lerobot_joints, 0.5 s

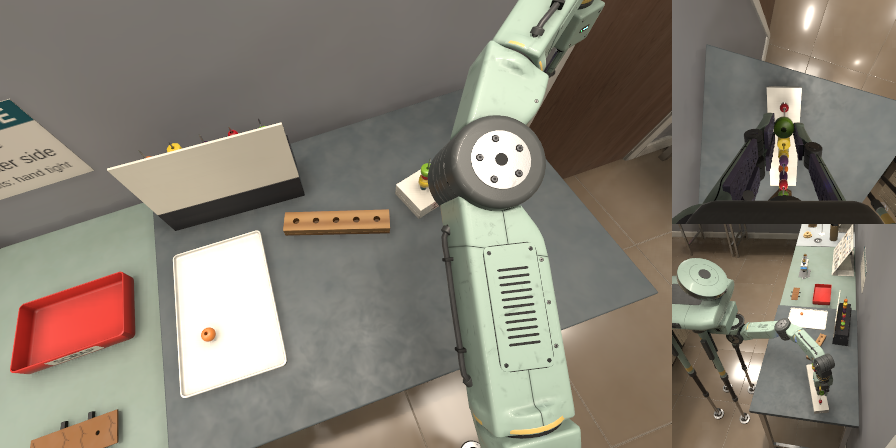R joints 6 114 91 48 -109 -105 19, 766 -342 1038, 0 0 -100, -97 -24 0, 24. Torso joints 617. Base. Camera 382 125 1486, 48 -8 -88, -34 -94 -10
{"j1.pos": 6.4, "j2.pos": 113.7, "j3.pos": 90.8, "j4.pos": 48.1, "j5.pos": -108.7, "j6.pos": -105.0, "j7.pos": 19.3, "grip.pos": 20, "t1.pos": 616.9, "forward.pos": 0.0, "left.pos": 0.0, "turn_left.pos": 0.0}

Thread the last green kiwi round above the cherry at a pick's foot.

{"j1.pos": 2.2, "j2.pos": 110.2, "j3.pos": 89.9, "j4.pos": 56.6, "j5.pos": -107.2, "j6.pos": -101.0, "j7.pos": 15.6, "grip.pos": 17, "t1.pos": 616.9, "forward.pos": -0.1, "left.pos": 0.1, "turn_left.pos": 0.0}
